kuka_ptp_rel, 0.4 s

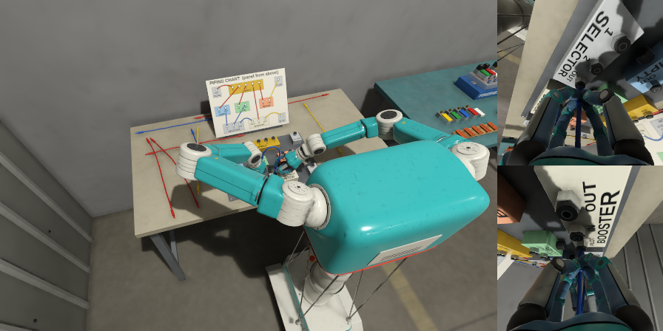R joints 72 12 -88 81 64 -32 -37, 406 158 77, 13 66 -74, -66 62 43, 0, tips 0 -1 120, 6 0 123, 0 13 121, -11 0 121. L joints 74 68 -101 117 70 -41 -27, 405 250 76, 18 -24 -95, 16 96 -21, 4, tips 0 8 122, 8 0 122, 0 -10 122, -9 0 122. Torso joints 555. Base. Camera -289 493 1075, 59 -17 -79, -26 -97 1

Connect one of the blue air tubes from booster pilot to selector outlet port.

R: PTP_REL {A1 0.33, A2 0.25, A3 0.45, A4 0.58, A5 -0.31, A6 -0.28, A7 0.34}
R: GRIP(0.0)
L: PTP_REL {A1 0.31, A2 0.16, A3 0.27, A4 0.24, A5 0.46, A6 -0.39, A7 -0.13}
L: GRIP(0.0)
L: SET_thumb({thumb_x 1.0, thumb_y -2.8, thumb_z -3.8})
L: SET_index({index_x -1.0, index_y 2.0, index_z -2.1})
L: SET_middle({middle_x 1.0, middle_y -0.9, middle_z 2.8})
L: SET_ring({ring_x -0.9, ring_y 2.0, ring_z 2.8})
